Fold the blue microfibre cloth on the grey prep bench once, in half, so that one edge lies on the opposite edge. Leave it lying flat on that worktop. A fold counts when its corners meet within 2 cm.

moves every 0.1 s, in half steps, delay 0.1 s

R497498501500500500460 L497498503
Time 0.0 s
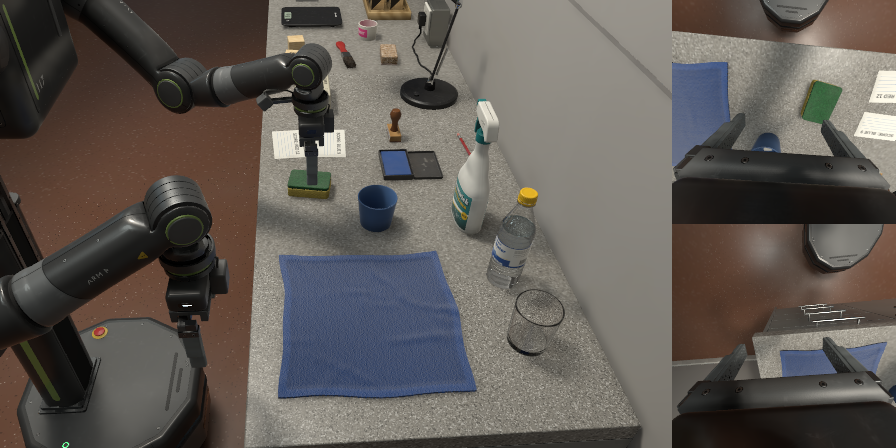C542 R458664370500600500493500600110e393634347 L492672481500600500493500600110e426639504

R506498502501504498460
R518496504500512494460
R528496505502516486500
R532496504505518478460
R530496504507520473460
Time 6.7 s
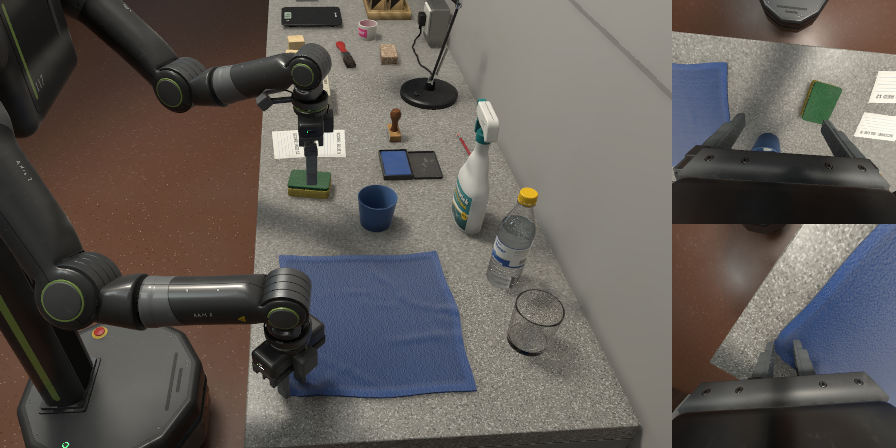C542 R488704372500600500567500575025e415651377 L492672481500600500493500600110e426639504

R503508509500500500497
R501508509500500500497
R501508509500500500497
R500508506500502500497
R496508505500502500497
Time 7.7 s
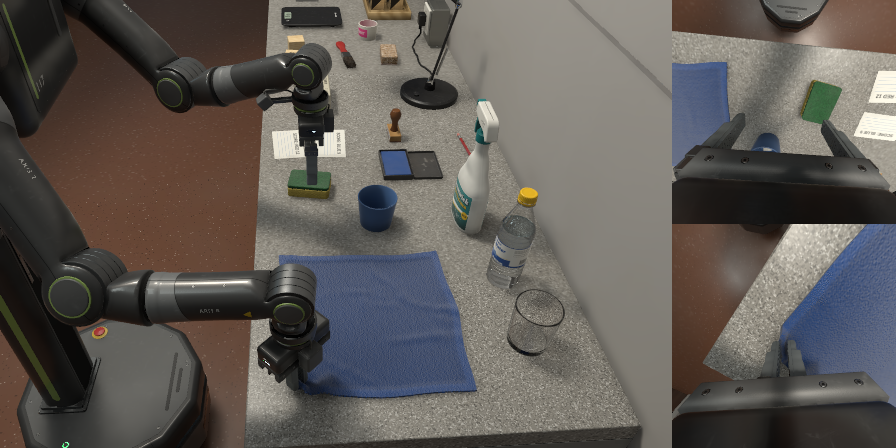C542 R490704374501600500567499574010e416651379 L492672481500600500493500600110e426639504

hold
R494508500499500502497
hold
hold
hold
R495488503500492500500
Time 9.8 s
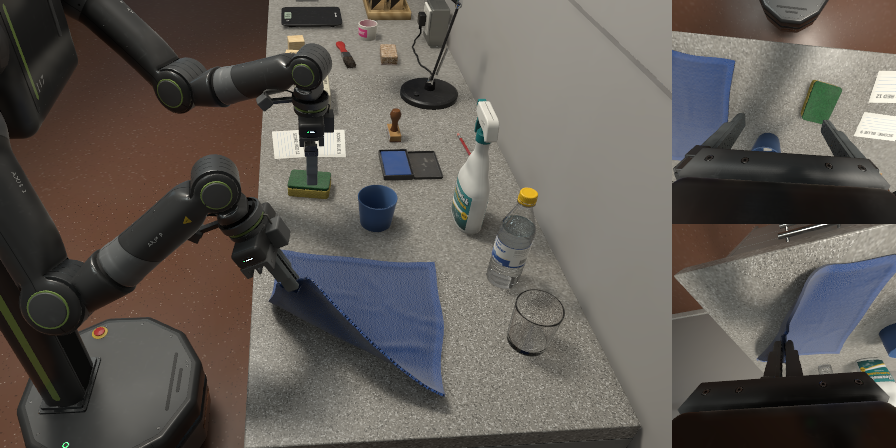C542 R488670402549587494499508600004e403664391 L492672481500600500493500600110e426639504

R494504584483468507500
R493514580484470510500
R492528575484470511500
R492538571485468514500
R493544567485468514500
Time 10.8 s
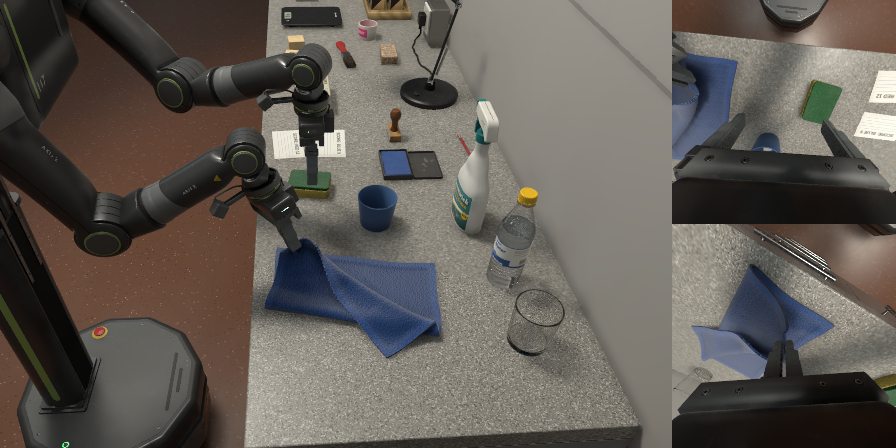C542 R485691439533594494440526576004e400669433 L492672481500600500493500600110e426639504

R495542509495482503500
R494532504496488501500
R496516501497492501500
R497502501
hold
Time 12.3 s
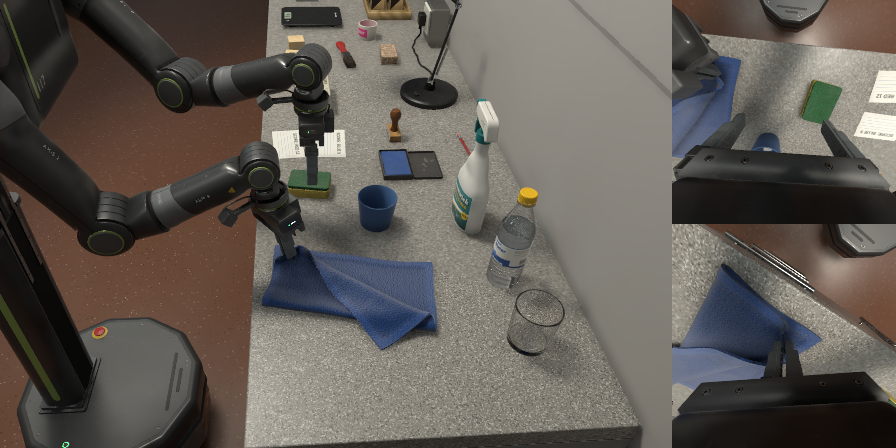C542 R482699443518598503439509579004e404668429 L492672481500600500493500600110e426639504

R494506504
hold
hold
hold
R496498505
R496498507
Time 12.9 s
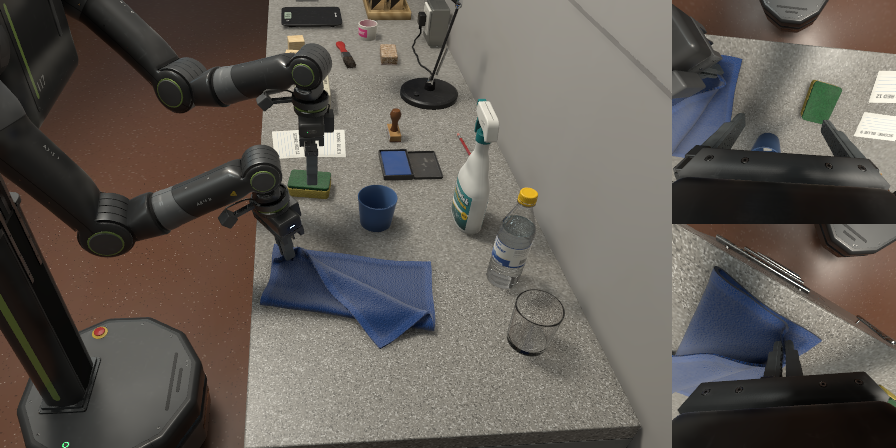C542 R482699444517598504441507580004e403668430 L492672481500600500493500600110e426639504

R494498506
R494498506500500500520
hold
hold
hold
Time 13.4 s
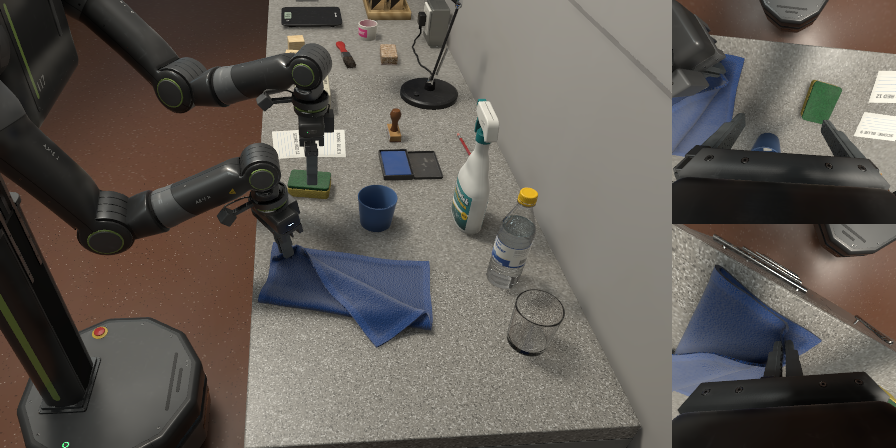C542 R481699445517598504441507580019e403668431 L492672481500600500493500600110e426639504

hold
hold
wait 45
R494494504500502500500
R491488510501504498500
R489482515501506498500
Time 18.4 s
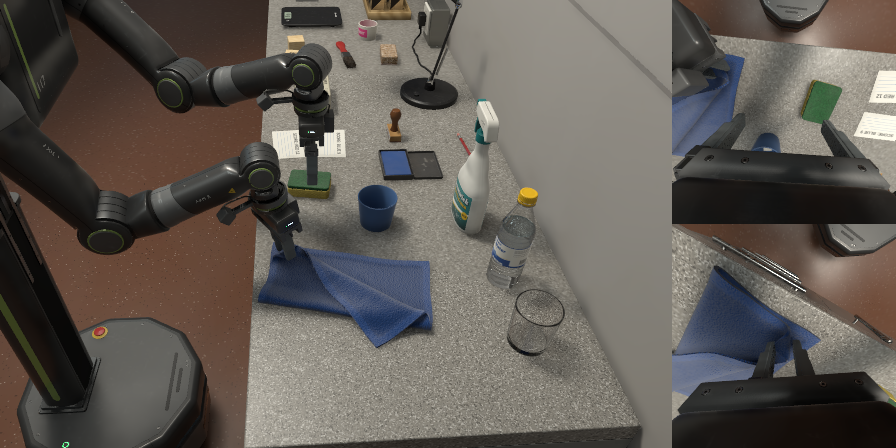C542 R481699445517598504441507581024e403668431 L492672481500600500493500600110e426639504

R486476517501508498500
R486472517501508496500 L497496503499500497500
R492468510502510492507 L497492501497500497500
R509456490504516487500 L496488501493500496500
R528446467505520478500 L496484501492500493500
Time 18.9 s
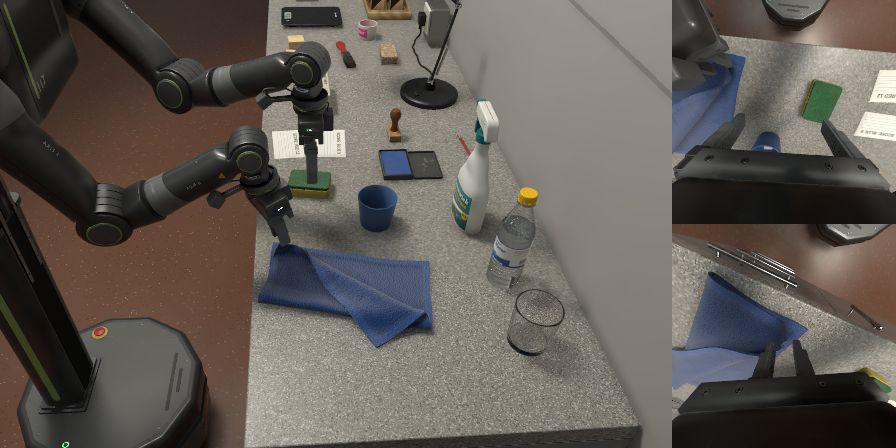C542 R479691448522597504449508586024e400668436 L492671481501600498493502600110e425639504

R540450450506522475500 L497482501490500492500
R546460443507522473500 L498480499488500492500
R550466436509522473500 L497478501487500489500
R554468431511524478500 L497476501487500489500
R559470429513524487500 L496478501486500491500
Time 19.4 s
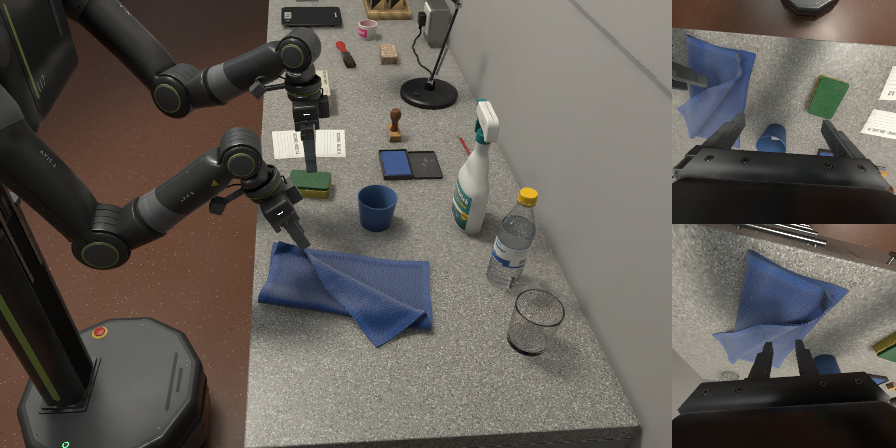C542 R493679431547588503474510596031e405668418 L492665481511598486494515599110e422644506

R560476427511524499500 L497478501486500491500
R556482430509524511500 L499480504488500492500
R554486438508522521500 L497484503492500493500
R548490442506520527500 L497488503494500494500
R543492445503520528500 L497492501495500496500
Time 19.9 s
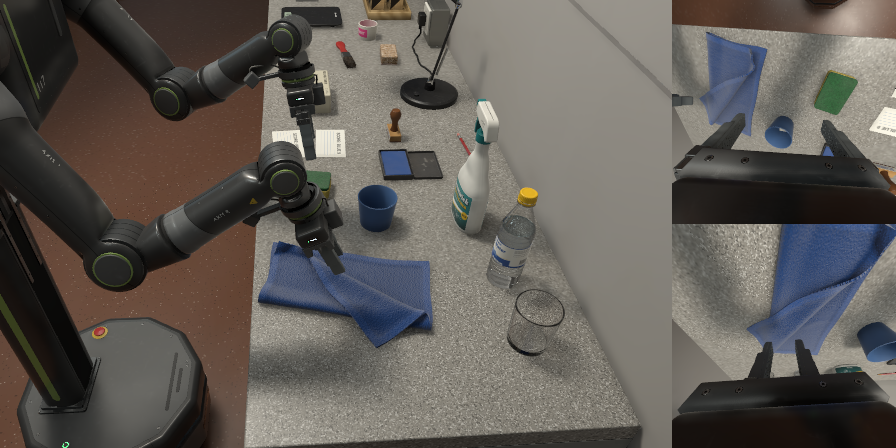C542 R509675412535594502495500600031e424654399 L492661481518595476495525597110e421646508

R543494445501520530500 L495496503
R543492445500520527500 L495498503
R543494447500520521500
R537496451501518517500
R528496461501514511500
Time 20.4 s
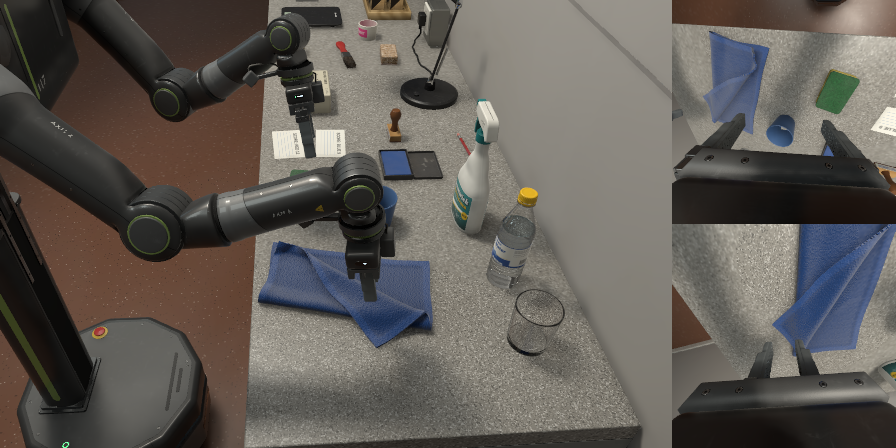C542 R522674396512599499514500599031e442632397 L492660481518595475495526596110e421647508

R519496475499510502500
R508496488
R499496497
hold
R495498503500500500500 L497498501
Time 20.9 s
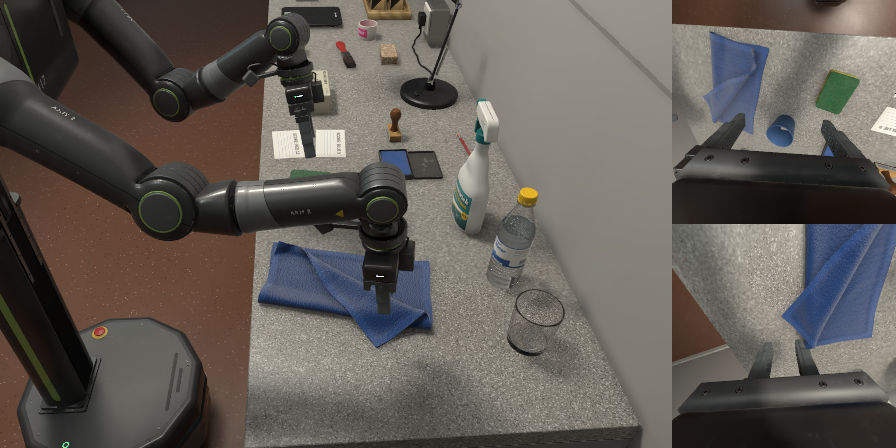C542 R525674392510599498518500598031e446626397 L492660481518595475495526596110e421647508

hold
hold
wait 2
L495496503
R493498502 L494496504
L494498504
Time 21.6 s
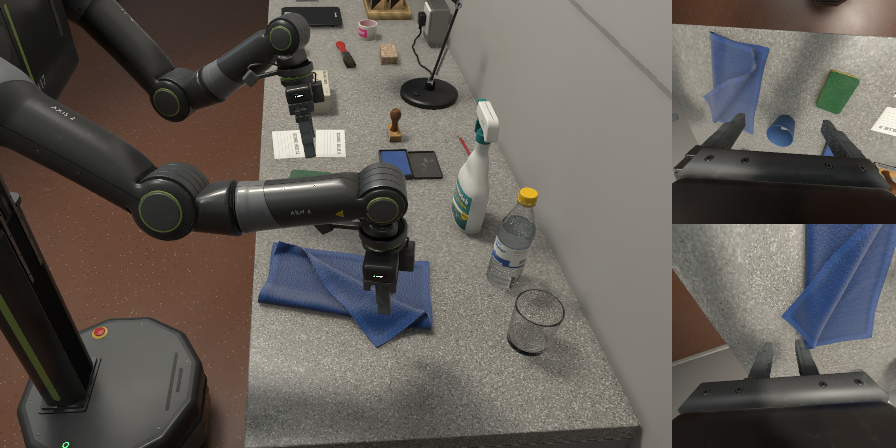C542 R525674392510599498518500598031e446626397 L492660481518595475495526596110e421647508

hold
hold
hold
R497504503e508496507 L497506501e505504504
R495518503e508512507 L497520501e505518504
R495534503e506526506 L497536501e505534504
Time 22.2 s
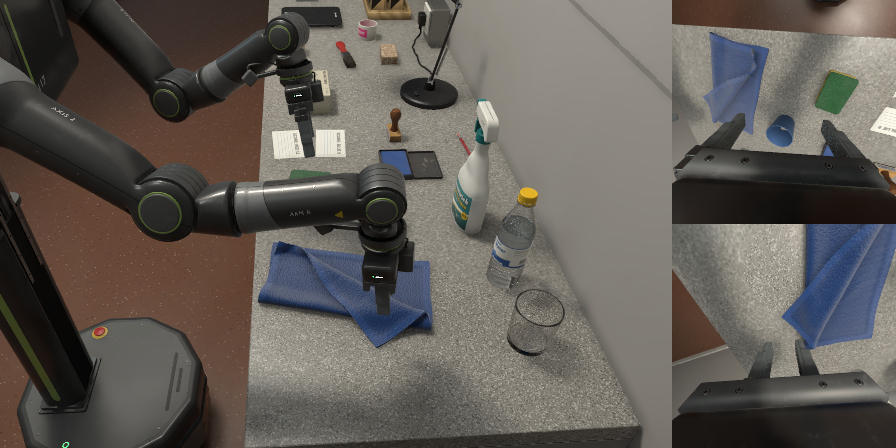C542 R525675392510599498518500598031e446627397 L492661481518595475495526596110e421647508

R495546503e506534506 L497548501e503542503
R497550503e506534508 L497550501e501544504
R495544503e506532506 L497544503e503540503
R495536503e506530506 L497538503e505536504
R495534503e507528504 L497534503e505536504
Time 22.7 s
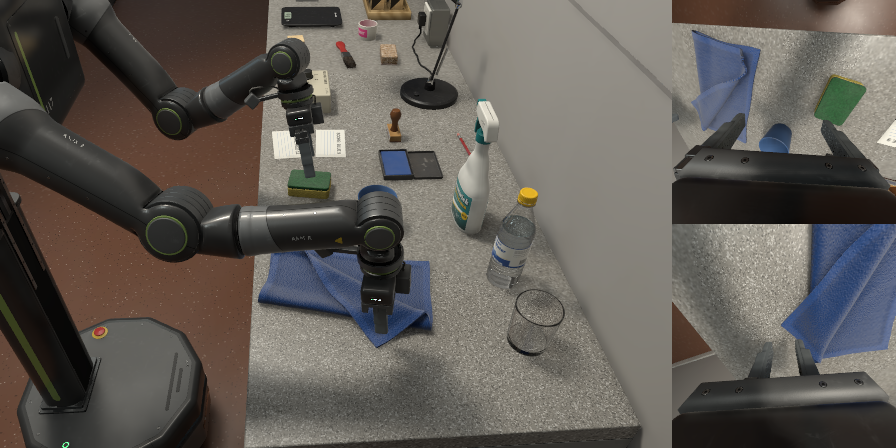C542 R525688392510599498518500598031e446638397 L492673481518595475495526596110e420659508

R495532503e507528504 L497534501e507536504
R496526501e507528504 L497528501e510532503
R496512501e508514502 L497514501e510520503
hold
hold
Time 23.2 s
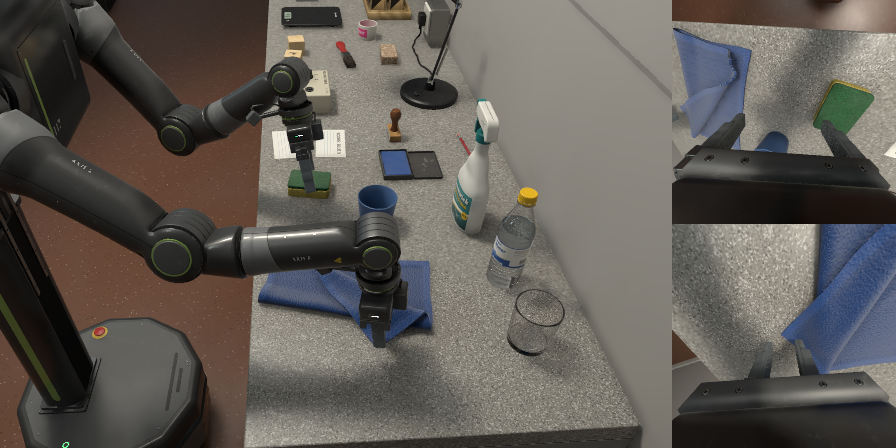C542 R525696392510599498518500598031e446648397 L492682481518595475495526596110e421668508

hold
hold
R498502514500502500500
R498506527500504500500
R495512528498504499500
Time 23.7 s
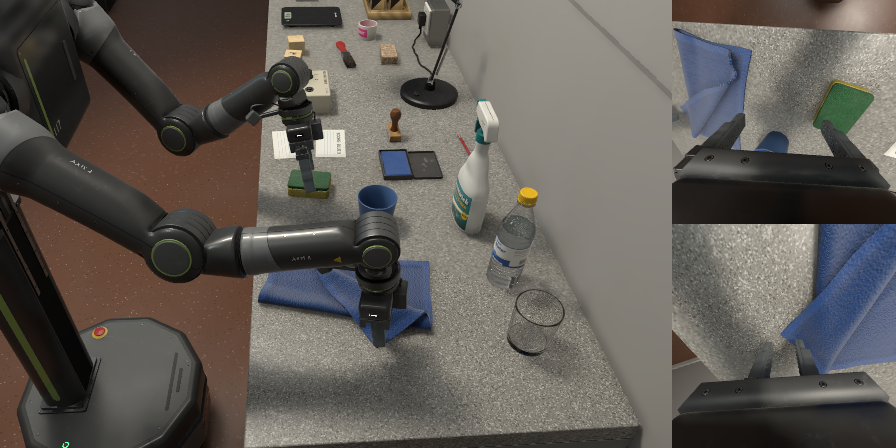C542 R525696394510599498519500598031e446648399 L492682481518595475495526596110e421668508

R494518523498504499500
R495522515
R496524505
R495520503
R495514503
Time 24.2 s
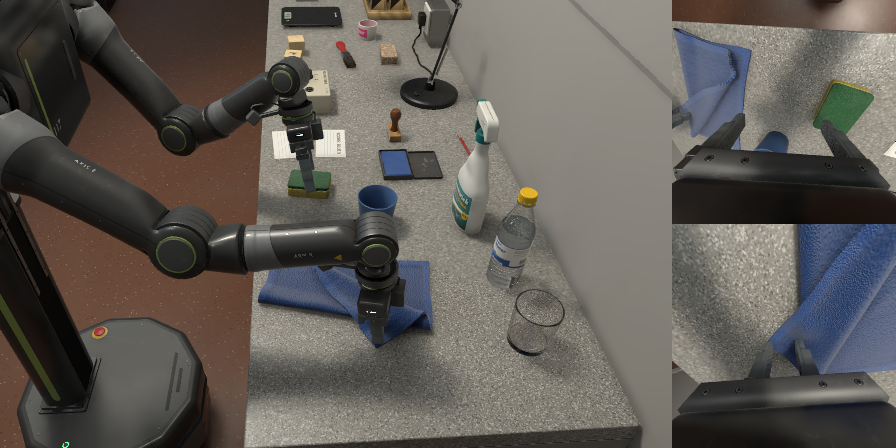C542 R525702398510599497522500598031e446650401 L492681481518595475495526596110e421668508

hold
hold
hold
hold
R495504503499500502497
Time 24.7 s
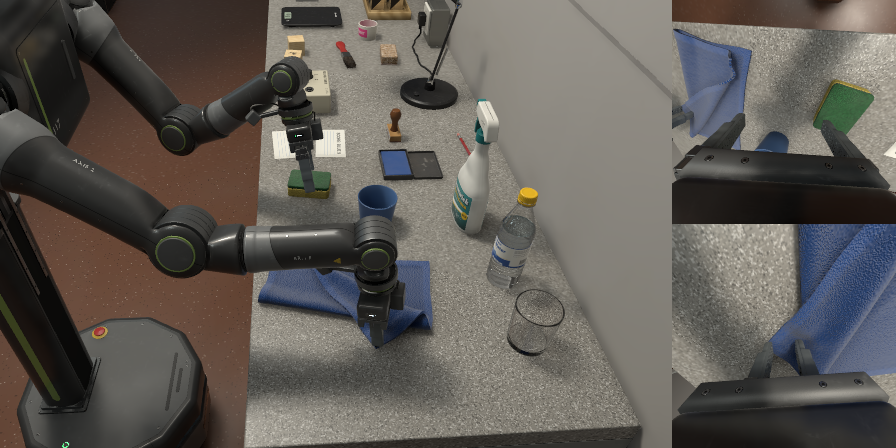C542 R525703398511599498521500598031e446650401 L492681481518595475495526596110e421668508

R494504504
R496504507500500500497
R495504509500500500497
R496504511
R496504511497500501497
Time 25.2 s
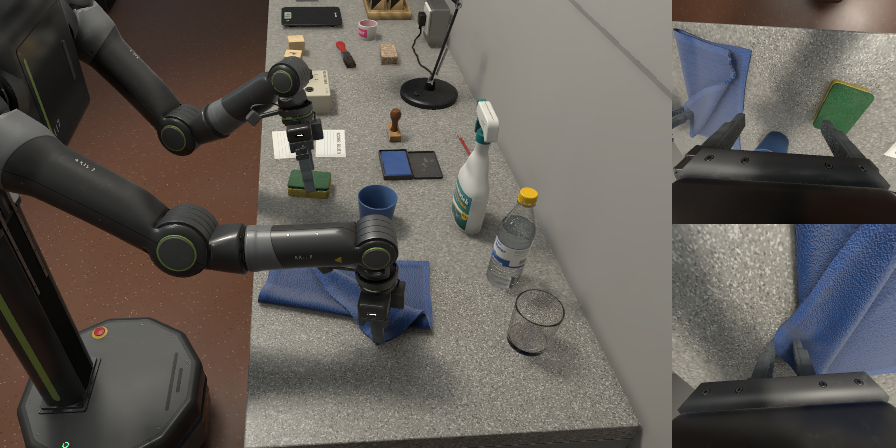C542 R525703399510599498521500598026e446650402 L492681481518595475495526596110e421668508

R496504511
R495504509500500500497
R495504509
R496504507500500500497
L497498501
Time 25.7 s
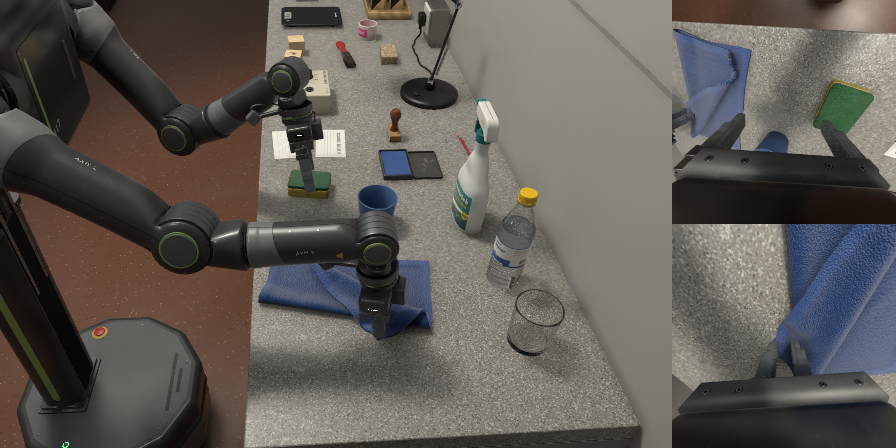C542 R526703401511599498521500598016e446649403 L492681481518595475495526596110e421668508

R494504504499500502497
hold
R493504502500500500497
hold
R494504500500502500497
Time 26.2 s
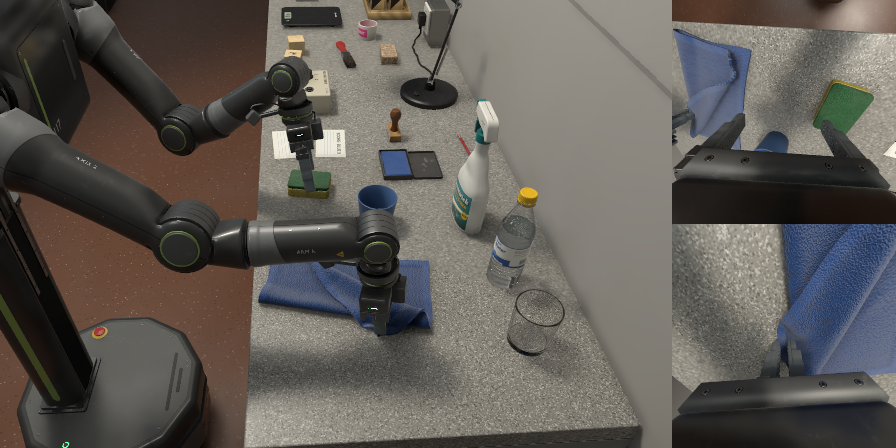C542 R526703402511599498521500598010e446650404 L492681481518595475495526596110e421668508

hold
R494504500499500502497
hold
hold
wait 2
R492496498498500499531
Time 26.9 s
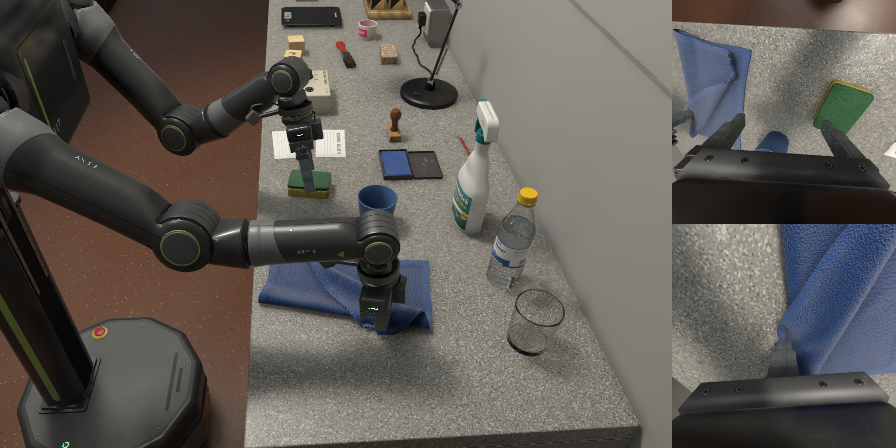C542 R526703402510599498522500598000e447649404 L492681481518595475495526596110e421668508

R492488493
R492480491
R492472491
R492470491
R494474494
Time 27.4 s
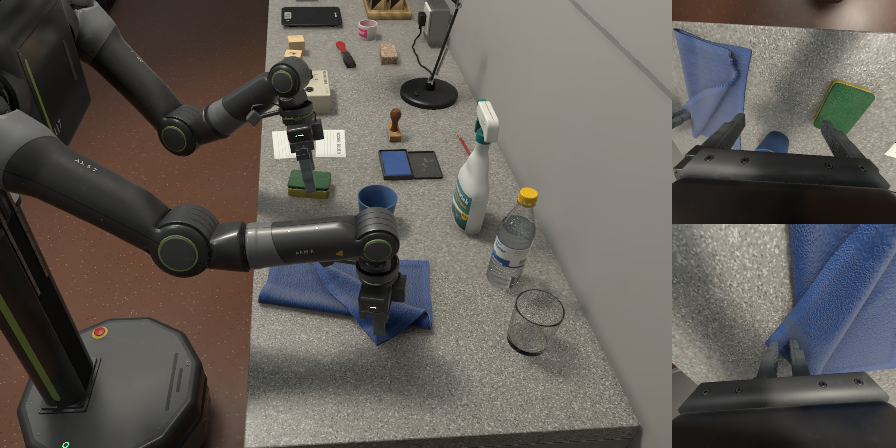C542 R525700399510599497522500598024e446650402 L492681481518595475495526596110e421668508

R495480496
R496486499
R496492499
hold
hold
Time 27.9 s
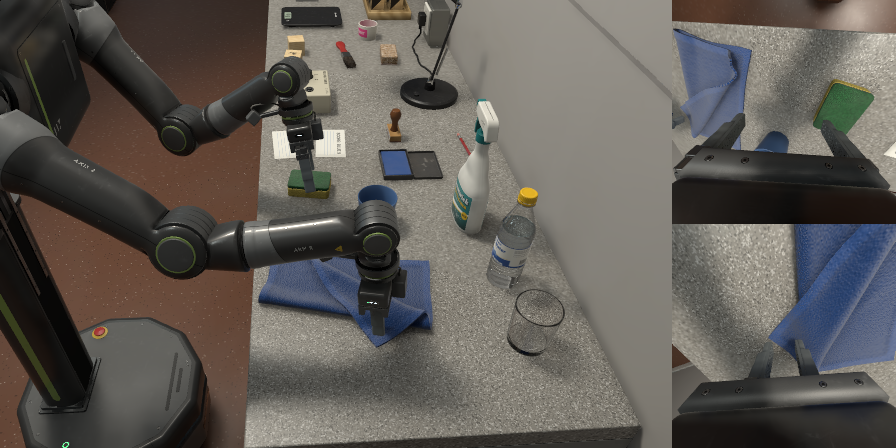C542 R525696398510599497522500598031e446649400 L492681481518595475495526596110e421668508

hold
R492502487500502500500
R487506470
R486512466500502500500
R488516473500504500500
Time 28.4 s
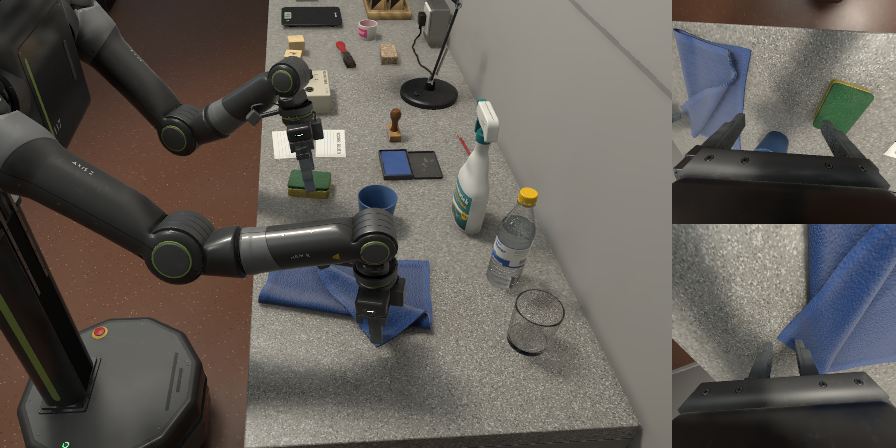C542 R524697393510599497523500597031e444650397 L492681481518595475495526596110e421668508

R490522484
R494526498
R497522503
R495514503
R490504499500502500500
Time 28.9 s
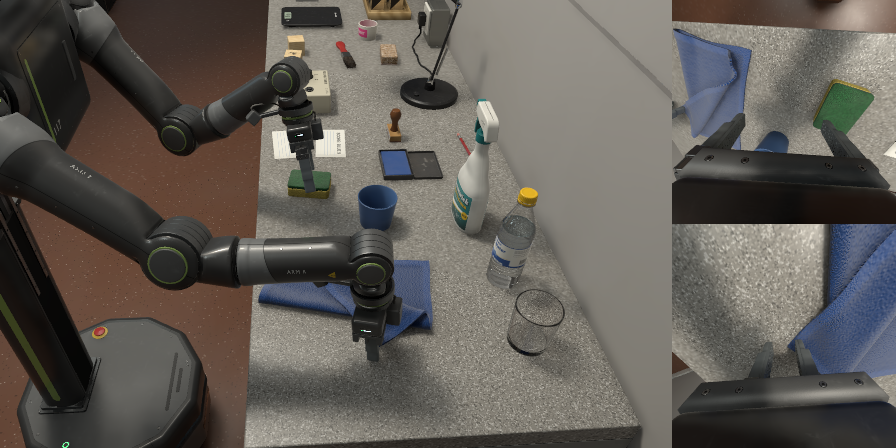C542 R523703390510599497524500597031e444651397 L492681481518595475495526596110e421668508

R483504494500504500500
R482504492500506500500
R482502492500506500500
R485502495
hold
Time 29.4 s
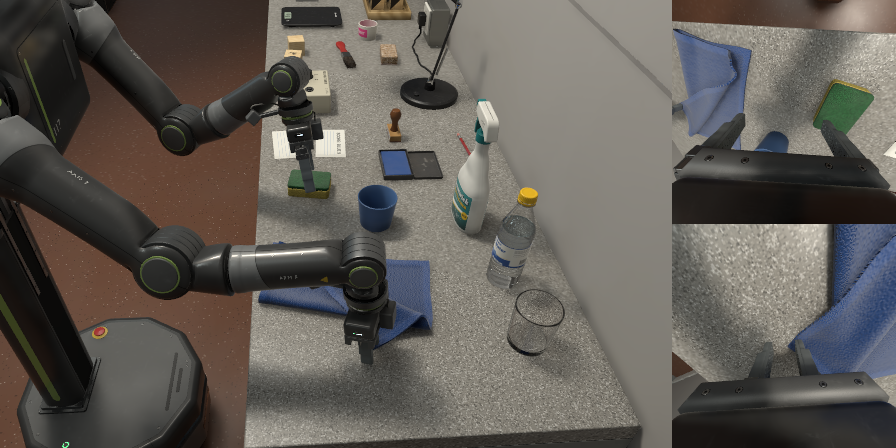C542 R520703389511599497528500596031e441655394 L492681481518595475495526596110e421668508

hold
hold
R495492503
R496480505
R503474518
R508476532
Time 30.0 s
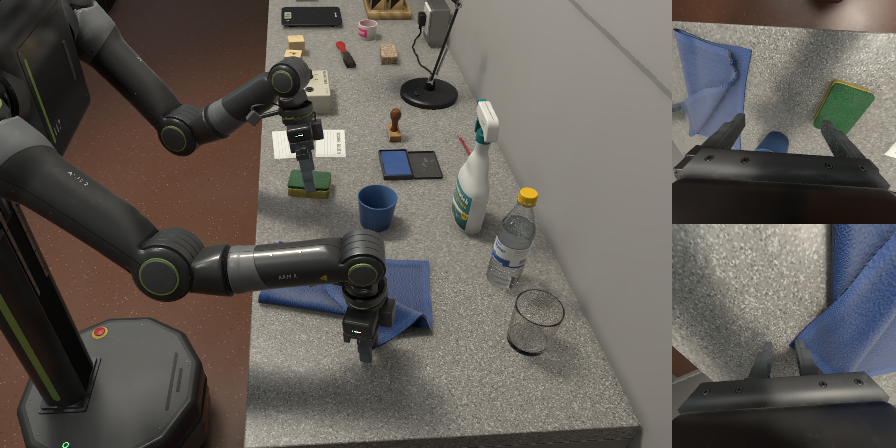C542 R521700390510599497528500596031e441654394 L492681481518595475495526596110e421668508

R508490539
R506504533
R502514520
R498520506
R496516499
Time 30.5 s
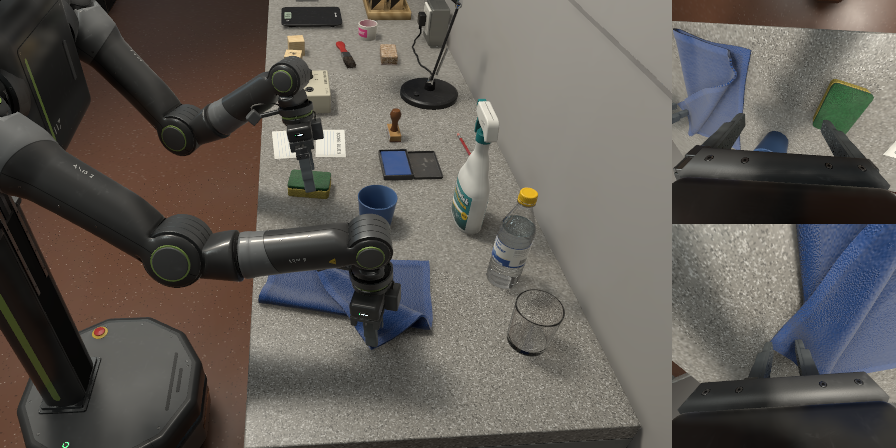C542 R523702396510599497528500596031e443653399 L492681481518595475495526596110e421668508

R496510501500500500497
hold
R496504505
R498504508
R498504508499500502497
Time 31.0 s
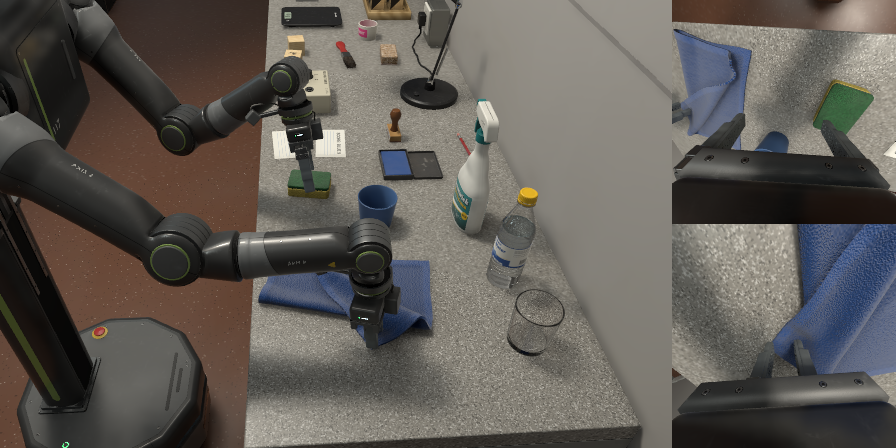C542 R523703397510599497528500596028e444653400 L491681481518595475495526596110e421668508

R497504510
R498504512500500500497
R498504512
R497504510500500500497
R497504510
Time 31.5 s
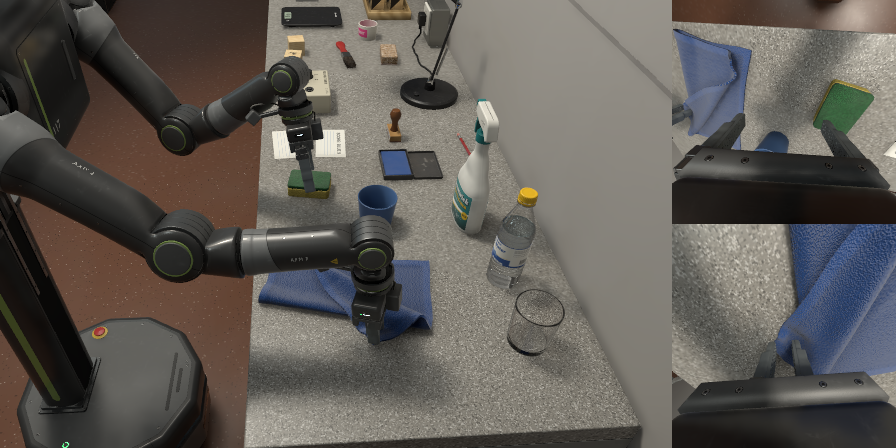C542 R524703398510599497528500596019e444652401 L492681481518595475495526596110e421668508

R497504510500500500497
hold
R494504504500500500497
hold
R495504503499500502497
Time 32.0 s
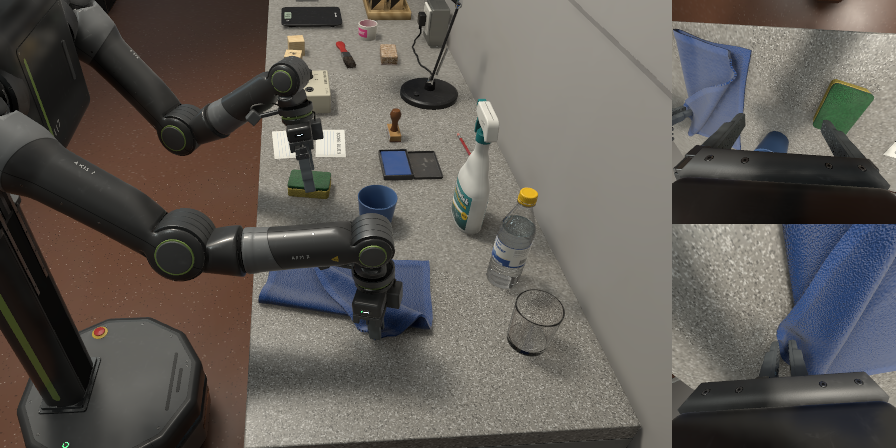C542 R524703400510599497528500596013e444652402 L492681481518595475495526596110e421668508

hold
R494504500498500499497
hold
R494504500500502500497
hold
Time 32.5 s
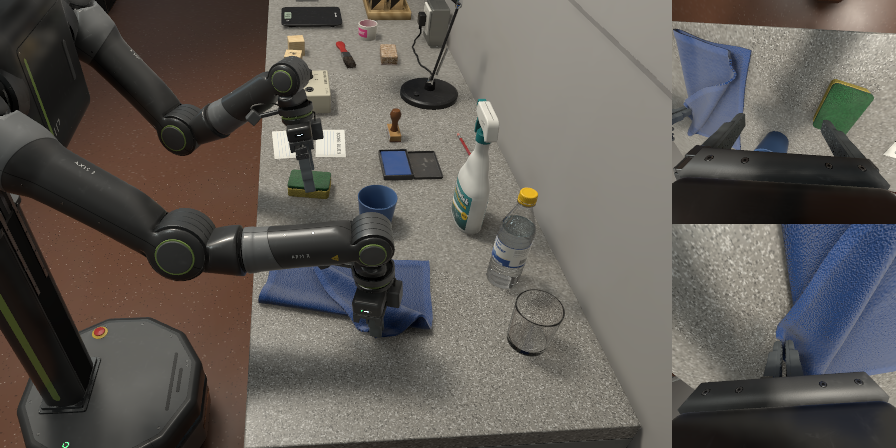C542 R524703400511599497528500596003e444652402 L492681481518595475495526596110e421668508

R494504500499500502500
hold
hold
R491484508501506498506
R491460516501514496500
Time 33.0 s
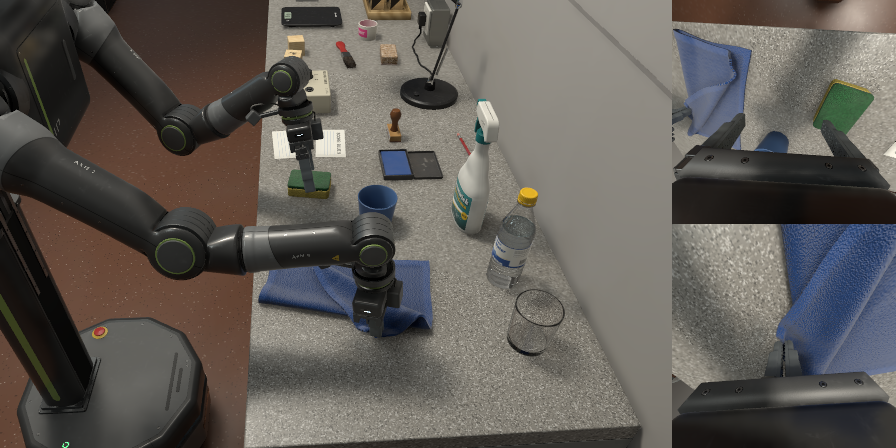C542 R524702400510599497530500595003e444653402 L492682481518595475495526596110e421668508

R493434527499518489500
R496418539499522483500
R503418549500526479500
R515424557503526478500
R528444568504524482500
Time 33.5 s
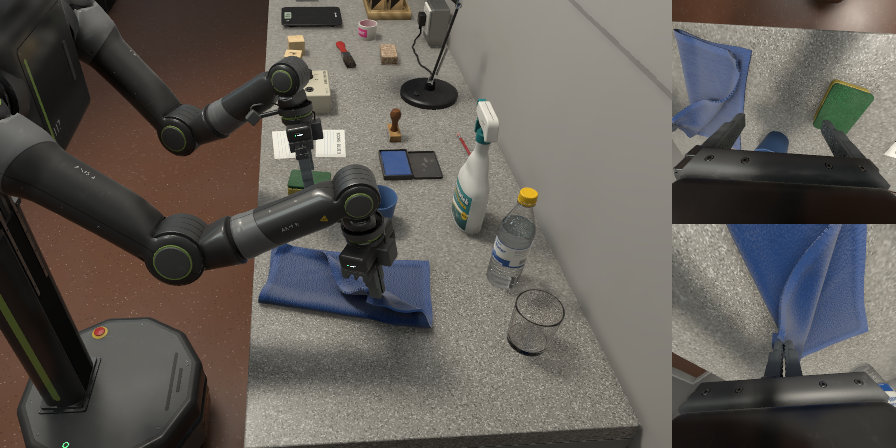C542 R525683411525597494549492587003e443656405 L491681481518595475495526596110e421668508

R539468574506526487500
R545496574506526487500
R547520568506524483500
R545542561505524478500
R541554553506524477500
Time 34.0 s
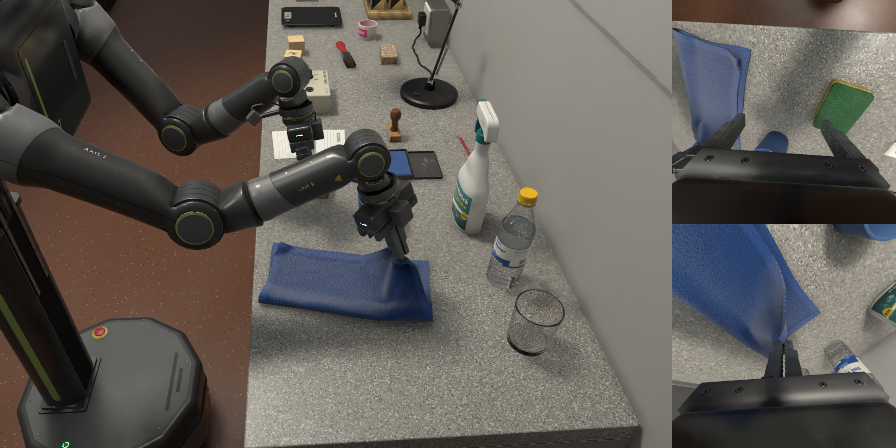C542 R538684430537592492566480572003e447651421 L492681481518595475495526596110e421668508

R530558537507520479500
R517556520507516484500
R506548508506512489500
R499536502504508495500
R496516501503504499500
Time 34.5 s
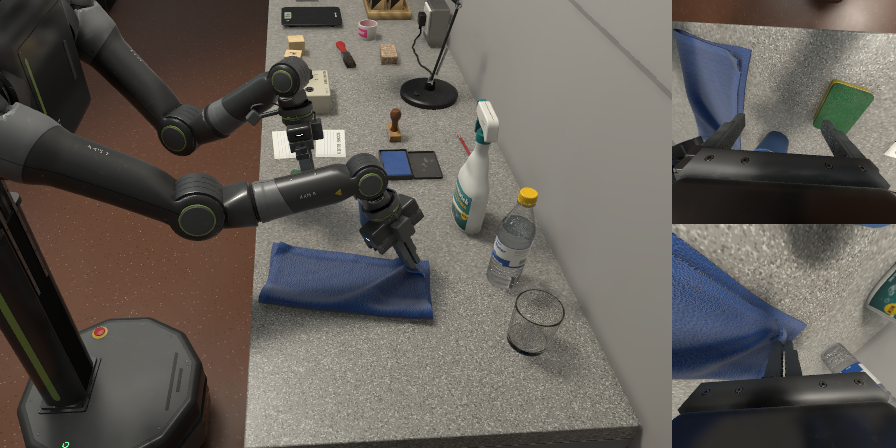C542 R544698435547588490573468560003e445653426 L492681481518595475495526596110e421668508

R495502503
hold
hold
R499498502
R502498501
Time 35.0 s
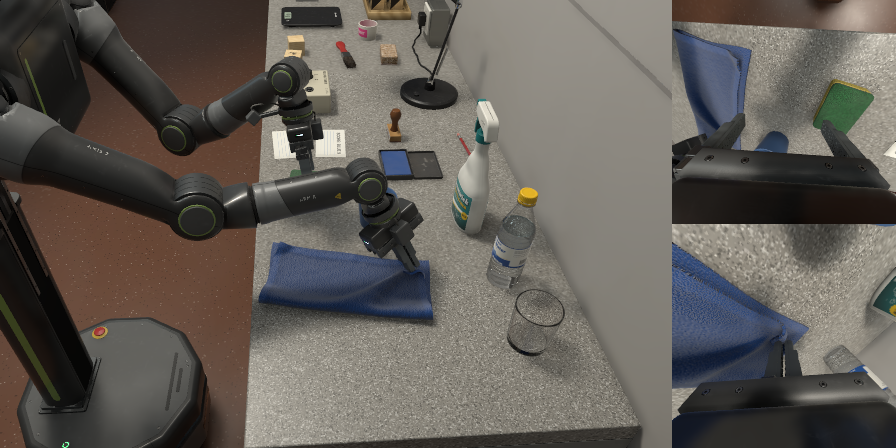C542 R544699436547588490573467560003e445653426 L492681481518595475495526596110e421668508

R502496501
R499496502501502498521
hold
R496498501500500500500
hold
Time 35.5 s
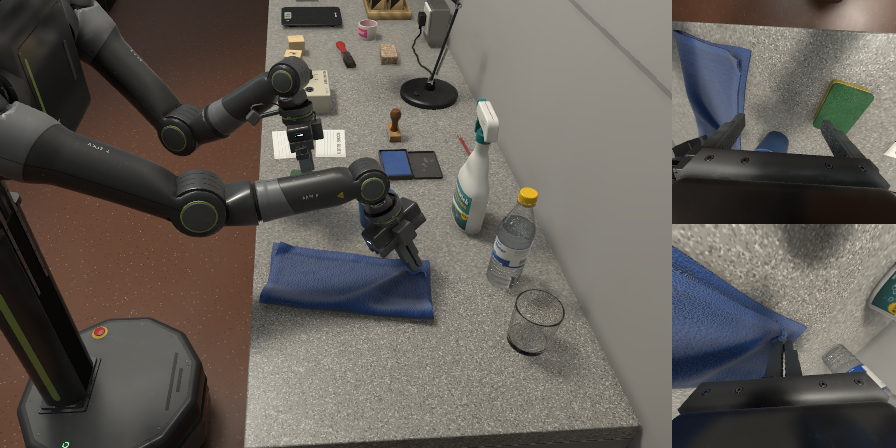C542 R545699436547588490573467559015e446651426 L492681481518595475495526596110e421668508

hold
hold
R497496501
R502490507
R507482511504498499500
R512472514511496497500
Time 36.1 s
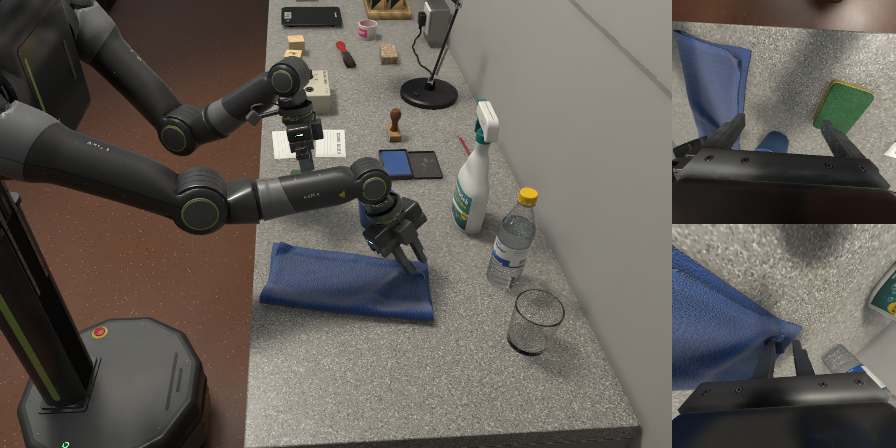C542 R546698437547588491573467559024e448649427 L492681481518595475495526596110e421668508

R513460513518496497507
R496444513513496498500
R473434512
R458450512492502499500
R454470512482504503500
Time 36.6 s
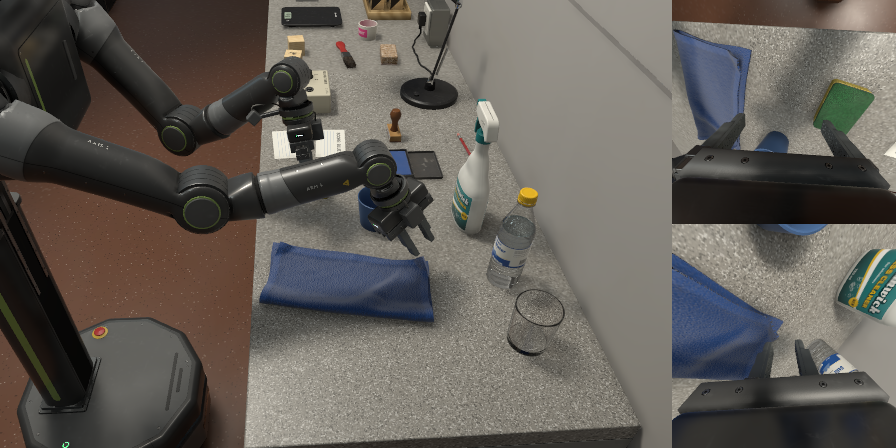C542 R546686440549587501571460558031e448649424 L492682481518595475495526596110e421668508

R456486513484504503500
R463494509491504501500
R478498503
hold
hold
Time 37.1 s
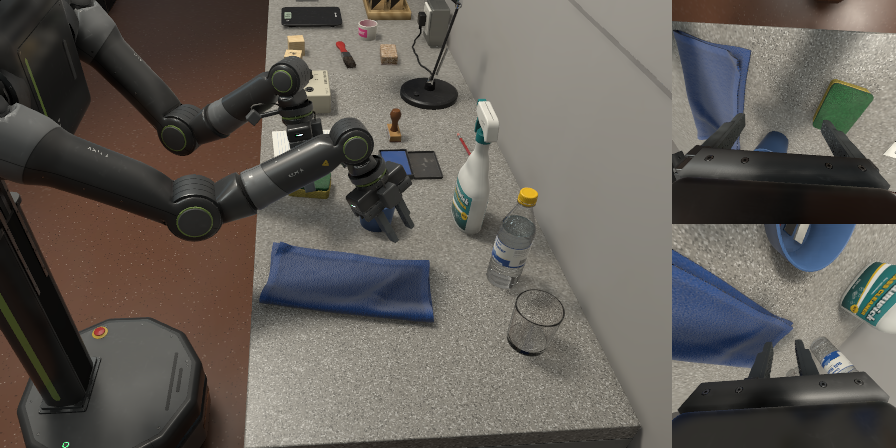C542 R537682442548587490573467559031e443656428 L492681481518595475495526596110e421668508

hold
hold
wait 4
R497494501 L497496501
R497486501e506478502 L497486501e504484506
R497472501e506464502 L497472501e503470505
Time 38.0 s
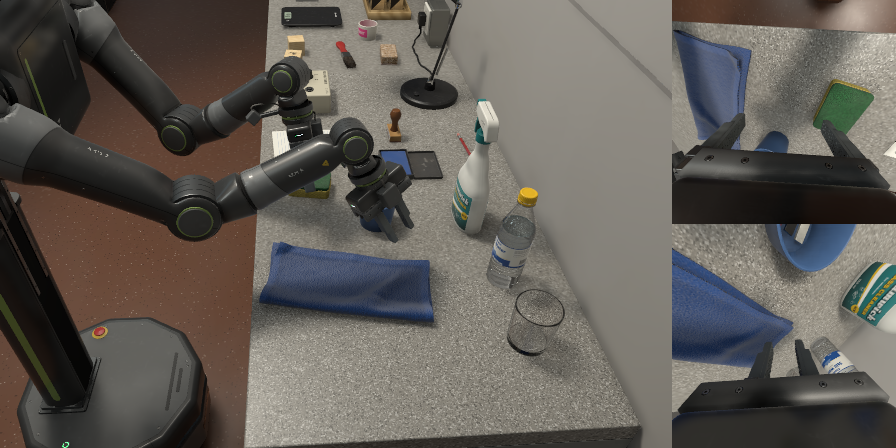C542 R537682442547587490573467559031e443656428 L492681481518595475495526596110e421668508

R497458501e506454502 L496458501e505460504
R496450501e508450501 L496450501e509456505
R496450501e506450500 L497450501e509454505
R497456501e506452502 L497458501e506456506
R497460501e504454501 L497460501e504458506
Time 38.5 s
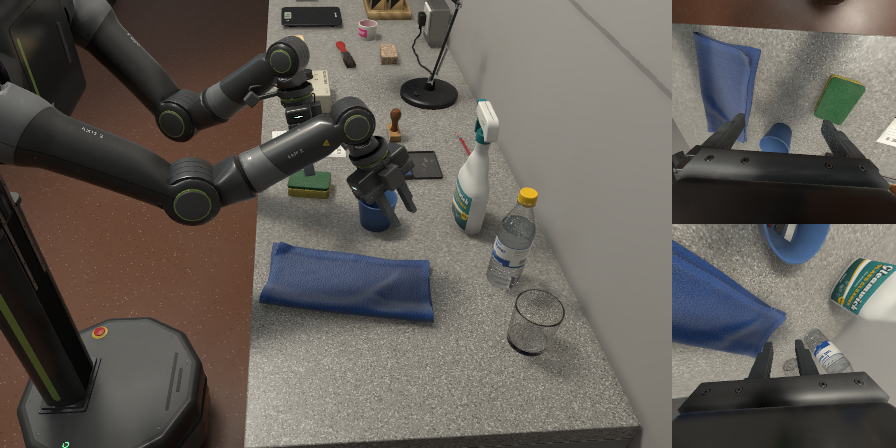C542 R537671442548587490573467559031e443646428 L492670481518595475495526596110e421658508

R496460501e504454501 L497460501e504458506
R496460501e504452501 L497460501e504458506
R496458501e506452502 L497458501e504456506
R497456501e506450502 L496456501e505456504
R497458501e506452502 L496458501e504458506
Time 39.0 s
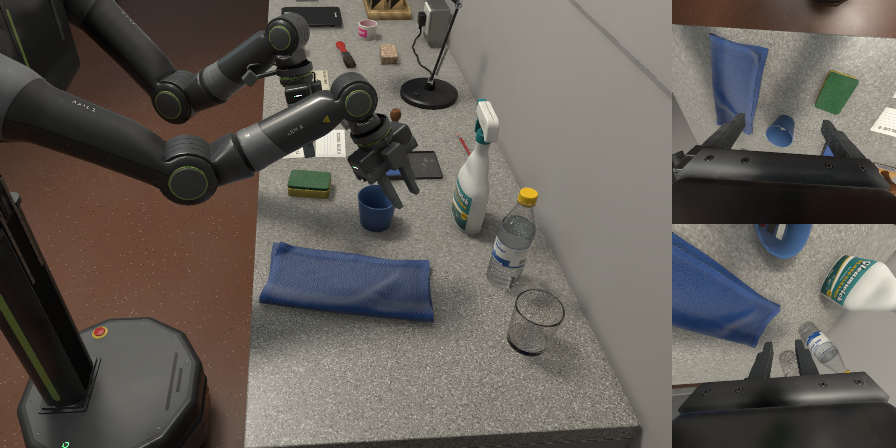C542 R537659442547587490573467559031e443633428 L492658481518595475495526596110e421645508

R496458501e506452502 L497462501e504458506
R496460501e504452501 L497462501e504458506
R496468501e504454501 L497468501e501460504
R496480501e501466503 L497480501e501472504
hold
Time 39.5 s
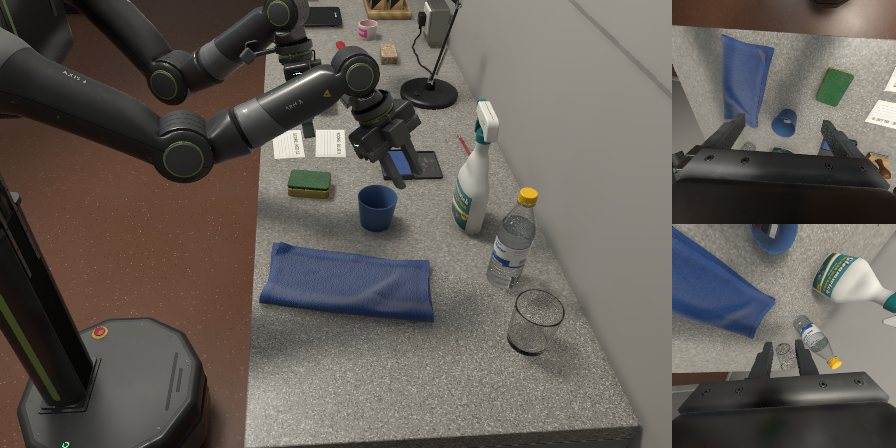C542 R537649442547588490573467559031e443624428 L492649481518595475495526596110e421636508

hold
hold
hold
hold
R484502503496492501500
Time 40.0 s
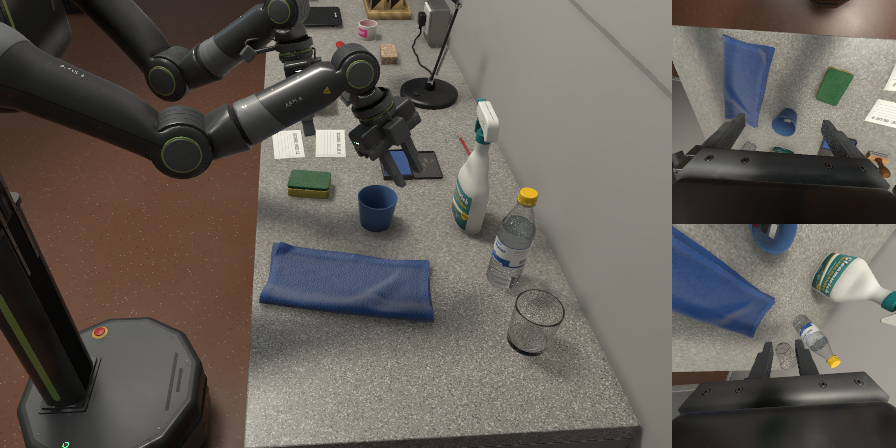C542 R537649442547588490573467559031e443623428 L492648481518595475495526596110e421635508

R471512505492484504500
R460522506491476510500
R452528505489470513500
R451528507493470516500
R453528508494470519500
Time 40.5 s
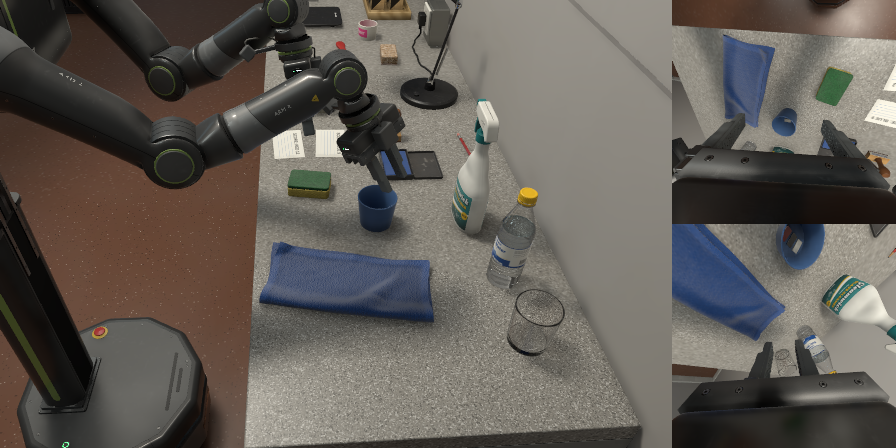C542 R528655443542590493562477575031e438630428 L492648481518595475495526596110e421635508

R453528508495468522500
R453528508498468520500
R453526508498470518500
R453526508498470518500 L496498501
R451530507499466516500
